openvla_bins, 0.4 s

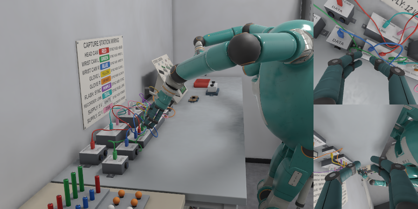R 245 -175 1819, -3 83 -56, 92 -20 -34, 23, tips 0 -21 145, 12 19 147, -12 19 147. L -38 69 1277, -53 77 35, -8 -45 89, 16, tips 0 17 145, 12 -16 147, -12 -16 147. Base. Camera 1275, -3 -97 -24

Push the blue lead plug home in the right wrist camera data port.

128 128 128 128 128 128 46 128 128 128 128 128 128 128 128 128 105 144 85 129 122 103 32 128 128 128 128 128 128 128 128 128 128 128 128
